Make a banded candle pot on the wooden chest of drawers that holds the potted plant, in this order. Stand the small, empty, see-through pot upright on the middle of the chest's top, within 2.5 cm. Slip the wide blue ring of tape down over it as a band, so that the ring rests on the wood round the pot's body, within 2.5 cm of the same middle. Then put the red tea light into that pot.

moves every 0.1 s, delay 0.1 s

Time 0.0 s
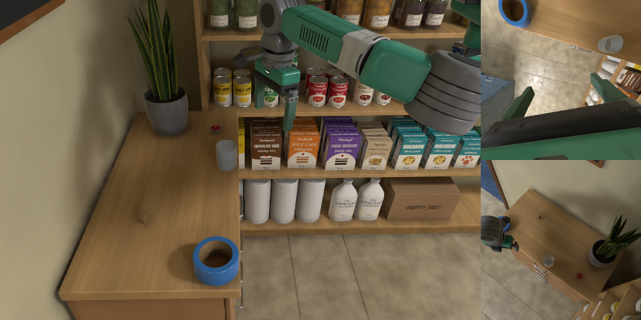C537 R518607430497600497451501587110e577560368

hold
R498504503500502502500
R495511509499505504500
R491519516499509508500
R488525522499513511500
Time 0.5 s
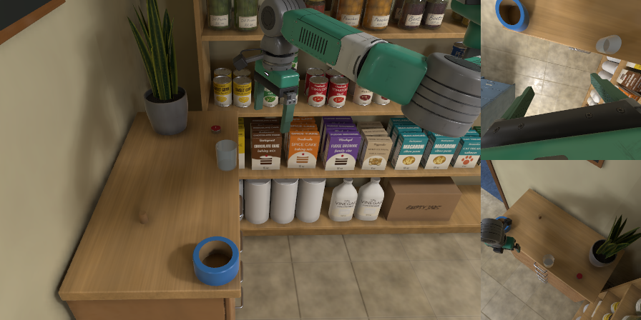C537 R517610432493600496455500589110e576561368

R486529526499515513500
R485531528499516514500e490513507
R485530528499516514500
R485530528499516514500
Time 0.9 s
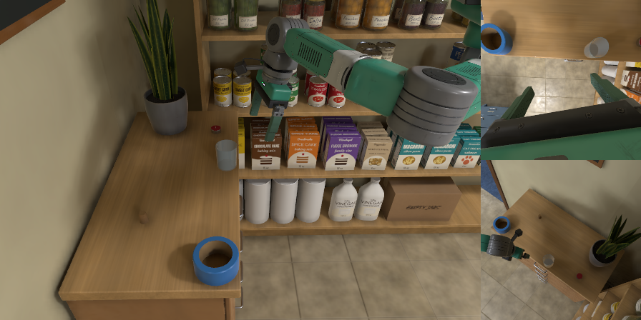C537 R511622443475597498474496597110e572567370

R485530528499516514500
R486531529499516515500
R486530529499515515500
R486530529499516514500
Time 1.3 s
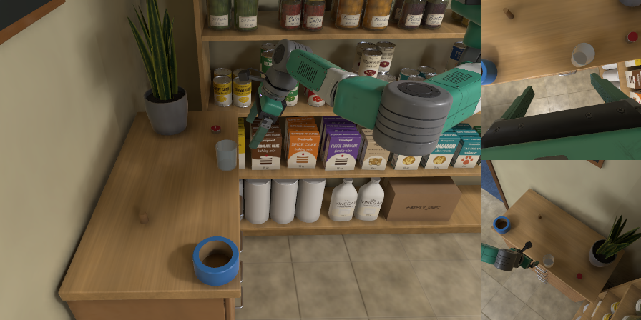C537 R505634454457590504497495600110e568574373

R486529528499516514500
R486528527499515514500
R489523523499512511500
R492517517499509508500
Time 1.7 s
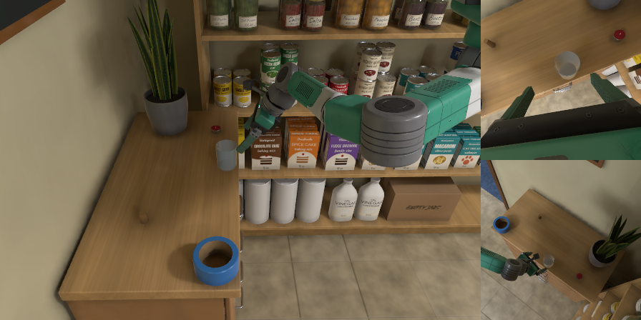C537 R500646465443581512519498598110e564583378

R495510510500506505500
hold
hold
hold
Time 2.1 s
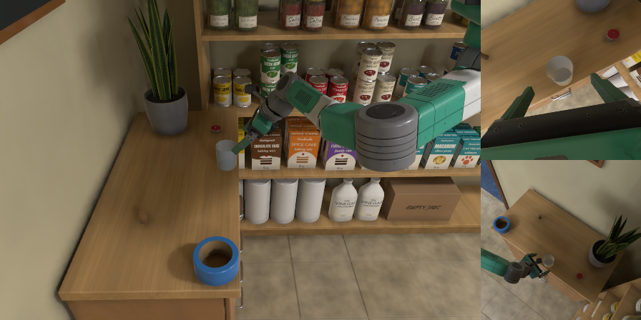C537 R498649469440578516526500597110e563587379

R493508502500500501490
R486517504
R479526506
R475529506
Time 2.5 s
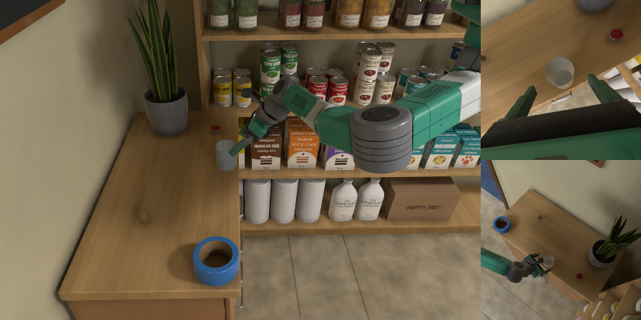C537 R494654470439578516526500597100e562589381

R476529506
R480526505
R484520504
R489515503
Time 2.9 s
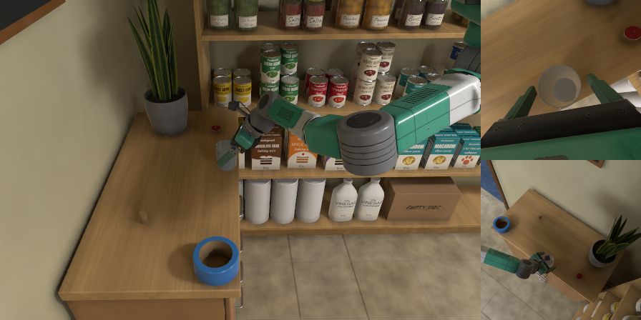C537 R485665472439578516526500597100e559596387

R494508502
hold
hold
hold
R500500499500500500460
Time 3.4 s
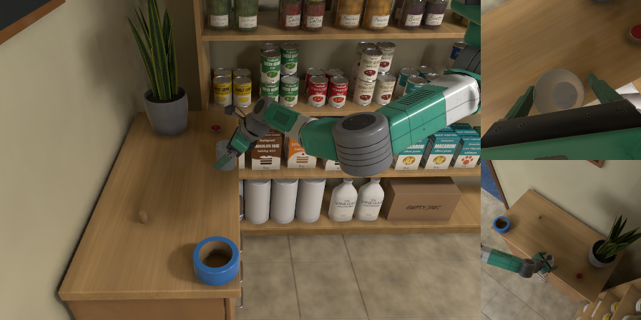C537 R483668473439578516526500597100e558598390

hold
R500500500
hold
hold
